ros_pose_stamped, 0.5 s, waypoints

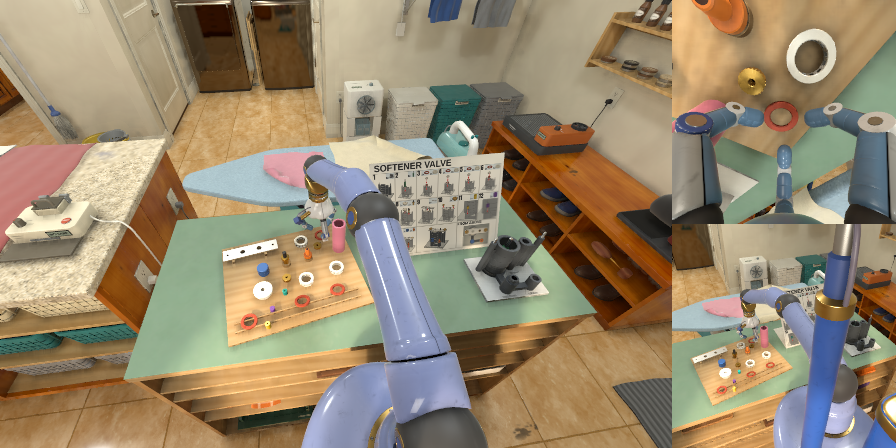R 686 104 29, -1 0 -100, 98 20 -1, 49, tips 0 -32 133, 28 16 133, -28 17 133. Base. Camera 20 141 750, 69 -9 -72, -13 -99 0
pose: {position: {x: 0.6859, y: 0.1042, z: 0.0287}, orientation: {x: -0.633, y: -0.774, z: 0.003, w: 0.003}}
gripper: {position: 0.0487}
thumb: {thumb_x: 0.0000, thumb_y: -0.0322, thumb_z: 0.1332}
index: {index_x: 0.0282, index_y: 0.0164, index_z: 0.1327}
middle: {middle_x: -0.0276, middle_y: 0.0167, middle_z: 0.1333}
base: {forward: 0.0000, left: 0.0000, turn_left: 0.000}

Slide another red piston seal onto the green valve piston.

pose: {position: {x: 0.6826, y: 0.1016, z: 0.0081}, orientation: {x: -0.633, y: -0.774, z: 0.002, w: 0.003}}
gripper: {position: 0.0491}
thumb: {thumb_x: 0.0000, thumb_y: -0.0324, thumb_z: 0.1332}
index: {index_x: 0.0286, index_y: 0.0164, index_z: 0.1335}
middle: {middle_x: -0.0281, middle_y: 0.0170, middle_z: 0.1333}
